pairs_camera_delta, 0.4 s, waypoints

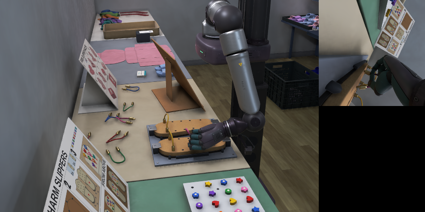R 110 129 1220, -72 9 69, -61 40 -69, 0, tips 17 40 105, 19 51 107, 7 45 63, -10 41 57, -22 41 52. Base. Camera 689, -4 -91 -42

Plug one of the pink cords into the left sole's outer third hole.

position x=+1 y=+6 z=+5 rotation rx=+0.4 ry=+0.0 rz=-0.2 thumb thumb_x=+3 thumb_y=+18 thumb_z=-12 index index_x=+4 index_y=-17 index_z=-13 middle middle_x=+0 middle_y=+0 middle_z=+0 ring ring_x=+0 ring_y=+1 ring_z=-1 little little_x=+0 little_y=+1 little_z=-1 | base forward=+0 left=+0 turn_left=+0.0
